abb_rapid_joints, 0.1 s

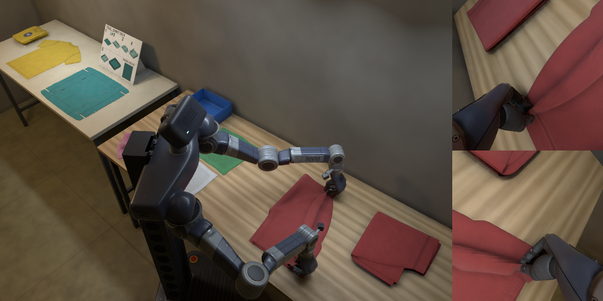R joints 31 78 -102 76 79 -75 84, 496 -121 831, -47 33 -82, 67 -47 -57, 0, tips 15 38 126, 22 52 126, 5 52 126, -12 47 122, -28 49 109. L joints 9 65 -7 23 10 -83 -37, 632 278 830, -43 25 -87, -75 44 50, 1, tips 15 -38 125, 19 -55 126, 5 -53 125, -12 -47 122, -28 -49 109. Torso joints 578. Base. Camera 393 -982 2305, -13 71 -69, 99 13 -6
T_ROB_R: MoveAbsJ [30.7,78.0,-102.3,76.1,78.6,-75.0,83.7], vmax, fine, tool0;
T_ROB_R: g_MoveTo 0.0;
T_ROB_R: Set_thumb [14.5,38.4,125.6];
T_ROB_R: Set_index [22.4,51.5,126.0];
T_ROB_R: Set_middle [5.0,52.3,125.9];
T_ROB_R: Set_ring [-12.5,47.0,122.1];
T_ROB_R: Set_little [-27.8,49.1,109.0];
T_ROB_L: MoveAbsJ [9.3,65.4,-6.7,23.4,10.3,-82.7,-37.3], vmax, fine, tool0;
T_ROB_L: g_MoveTo 0.9;
T_ROB_L: Set_thumb [15.2,-38.0,125.0];
T_ROB_L: Set_index [18.8,-54.9,126.4];
T_ROB_L: Set_middle [4.7,-53.0,125.3];
T_ROB_L: Set_ring [-12.5,-47.2,122.0];
T_ROB_L: Set_little [-27.8,-48.6,109.0];
Set_torso [578.0];
Set_base [0.0,0.0,0.0];

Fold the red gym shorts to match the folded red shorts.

T_ROB_R: MoveAbsJ [30.8,78.1,-102.2,76.2,78.7,-75.2,83.6], vmax, fine, tool0;
T_ROB_R: Set_thumb [15.9,42.9,121.1];
T_ROB_R: Set_index [20.7,58.6,126.0];
T_ROB_R: Set_middle [3.8,61.9,125.4];
T_ROB_R: Set_ring [-13.5,64.1,123.6];
T_ROB_R: Set_little [-30.4,65.2,111.1];
T_ROB_L: MoveAbsJ [9.4,65.6,-6.7,23.3,10.3,-82.9,-37.3], vmax, fine, tool0;
T_ROB_L: g_MoveTo 0.0;
T_ROB_L: Set_thumb [16.0,-41.5,121.0];
T_ROB_L: Set_index [20.8,-58.0,124.9];
T_ROB_L: Set_middle [3.6,-63.0,124.8];
T_ROB_L: Set_ring [-13.5,-63.2,123.0];
T_ROB_L: Set_little [-29.9,-65.3,111.1];
Set_base [0.1,-0.2,0.0];
